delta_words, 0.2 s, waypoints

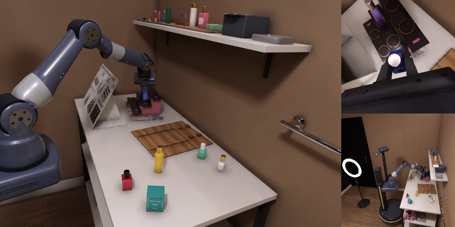R -114 410 1274, 1 81 58, 100 -1 0, 28. Base. Camera 605, 3 40 92, 100 -7 0

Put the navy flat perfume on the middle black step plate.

R left 25 down 10 away 75 tipaway 1 ccw 12 close 28 B500500500
